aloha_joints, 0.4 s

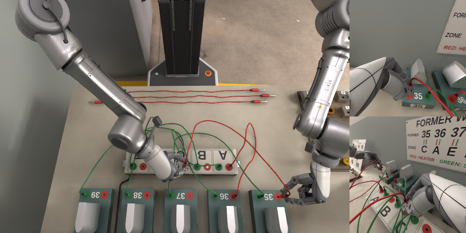R joints 82 32 -116 76 75 4 72, 740 10 112, -21 54 -81, 93 37 1, 2, tips 16 37 135, 17 62 137, 7 49 68, -11 47 60. L joints 49 48 -60 66 62 -25 64, 832 331 102, 18 -56 -81, -94 -34 3, 2, tips 16 -38 134, 17 -62 136, 7 -49 68, -11 -46 61. Torso joints 831. Base. Camera 888 8 844, -40 -4 -92, -1 100 -4
[0.856, 0.843, -1.044, 1.147, 1.088, -0.438, 1.123, 0.02, 0.016, -0.038, 0.134, 0.017, -0.062, 0.136, 0.007, -0.049, 0.068, -0.011, -0.046, 0.061, 1.435, 0.566, -2.023, 1.333, 1.306, 0.075, 1.263, 0.02, 0.016, 0.037, 0.135, 0.017, 0.062, 0.137, 0.007, 0.049, 0.068, -0.011, 0.047, 0.060, 0.831, 0.000, 0.000, 0.000]

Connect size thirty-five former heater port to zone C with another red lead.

[0.854, 0.824, -1.049, 1.114, 1.104, -0.422, 1.096, 0.00, 0.021, -0.049, 0.131, 0.019, -0.051, 0.132, 0.007, -0.049, 0.068, -0.011, -0.046, 0.061, 1.422, 0.552, -2.028, 1.311, 1.304, 0.085, 1.261, 0.00, 0.017, 0.049, 0.132, 0.019, 0.049, 0.133, 0.007, 0.049, 0.068, -0.011, 0.047, 0.060, 0.831, 0.000, 0.000, 0.000]
